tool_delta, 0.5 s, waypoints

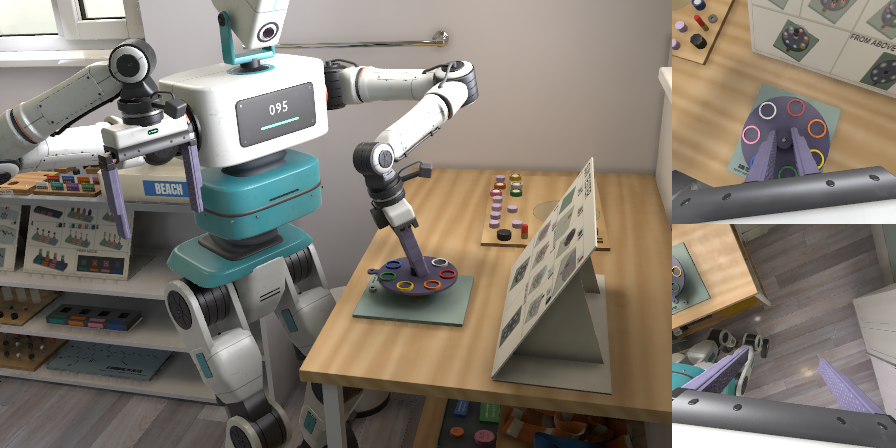R -324 444 1108, 0 100 0, -72 0 -69, 128. L 122 673 1316, 32 95 7, 21 0 -98, 26. Base. Camera 748, -3 40 92, 100 7 0

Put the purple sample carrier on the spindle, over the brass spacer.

R500500500 L499500504500500500490 B500500500
